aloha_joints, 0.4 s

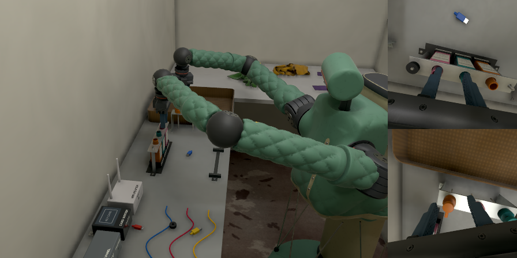R joints -19 93 40 117 98 -105 -65, 564 -591 183, 6 -3 -100, -100 -7 -6, 56. L joints 110 -9 -96 74 -69 87 60, 685 -380 162, 1 0 -100, 37 93 0, 40. Torso joints 478. Camera 916 1032 948, -22 -84 -50, -97 25 0
[1.929, -0.165, -1.673, 1.284, -1.203, 1.510, 1.044, 0.36, -0.336, 1.615, 0.700, 2.041, 1.706, -1.831, -1.134, 0.51, 0.478]

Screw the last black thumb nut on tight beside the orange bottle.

[1.906, 0.036, -1.691, 1.488, -1.239, 1.491, 0.961, 0.36, -0.371, 1.697, 0.668, 2.010, 1.794, -1.776, -1.205, 0.51, 0.478]
